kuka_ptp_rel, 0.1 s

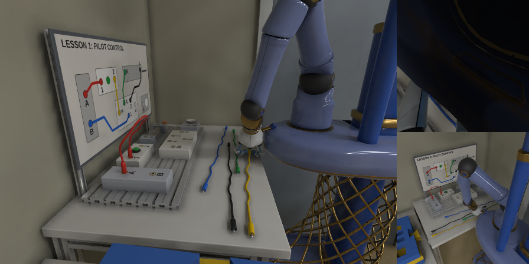R joints -59 41 -28 142 -17 24 -32, 274 8 13, -7 -55 -83, 10 83 -55, 13, tips 0 -15 131, 12 6 132, -13 6 132. Torso joints 537. Base. Camera 375 848 378, 12 -94 -32, -99 -12 -1

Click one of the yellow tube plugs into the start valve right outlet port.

PTP_REL {A1 -0.20, A2 -1.90, A3 -0.60, A4 -0.02, A5 -0.48, A6 1.78, A7 -0.41}
GRIP(0.0)
SET_index({index_x -1.0, index_y 0.0, index_z 0.0})
SET_middle({middle_x 1.0, middle_y -0.1, middle_z -1.1})
